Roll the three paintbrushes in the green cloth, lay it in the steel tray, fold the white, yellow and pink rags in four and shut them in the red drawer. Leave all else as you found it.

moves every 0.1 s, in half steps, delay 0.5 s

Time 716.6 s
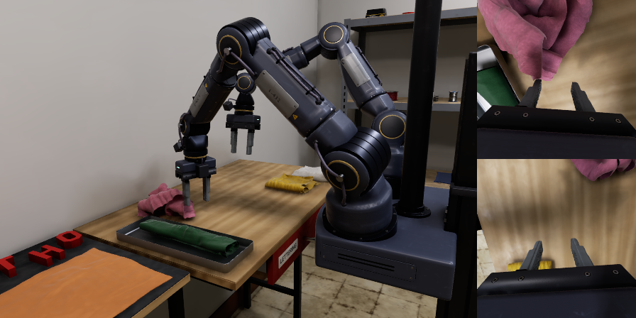C514 R499572547491598485416500555051e576482549 L464597500497600502578502562053e501489449

L500502500499484498500
hold
hold
hold
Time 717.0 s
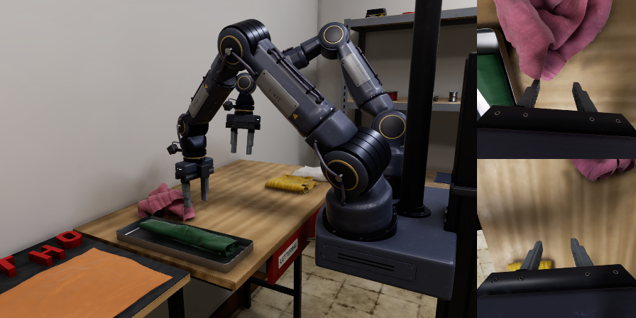C514 R499572547491598485416500555051e576482549 L464598500499600501562500578058e502490451

hold
hold
hold
hold
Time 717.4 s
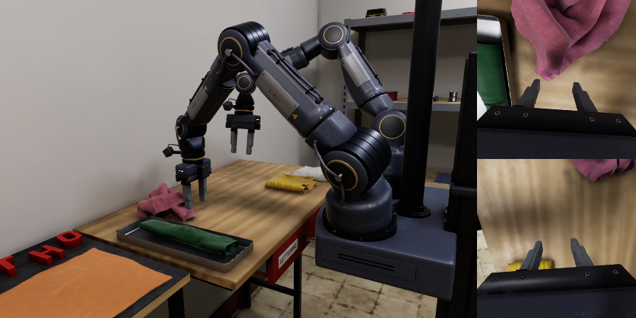C514 R499572547491598485416500555051e576482549 L463599500500600500552500586058e502491452

L499504496500500500493
L496510491
L495512489
L496512488500500500493
